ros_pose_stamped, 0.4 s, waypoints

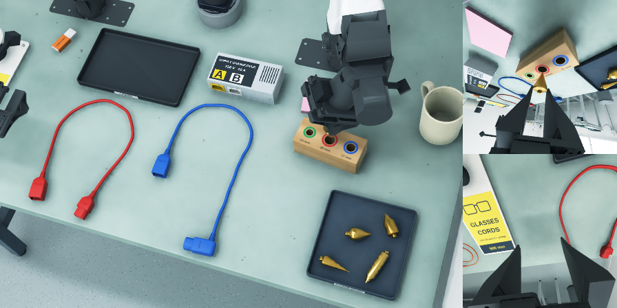R 397 -296 116, -1 -3 -100, -1 100 -3, 75. L 274 335 106, 26 -47 -85, 87 50 -1, 26. Camera 889 510 1271, -39 -26 -89, -32 94 -13
right_pose: {position: {x: 0.3968, y: -0.2962, z: 0.1157}, orientation: {x: 0.003, y: -1.000, z: 0.014, w: 0.007}}
right_gripper: {position: 0.0750}
left_pose: {position: {x: 0.2736, y: 0.3353, z: 0.1058}, orientation: {x: 0.480, y: 0.832, z: -0.143, w: 0.239}}
left_gripper: {position: 0.0257}

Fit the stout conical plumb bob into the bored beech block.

right_pose: {position: {x: 0.3969, y: -0.2961, z: 0.1157}, orientation: {x: 0.003, y: -1.000, z: 0.014, w: 0.007}}
left_pose: {position: {x: 0.2728, y: 0.3348, z: 0.1036}, orientation: {x: 0.478, y: 0.830, z: -0.147, w: 0.247}}
left_gripper: {position: 0.0157}
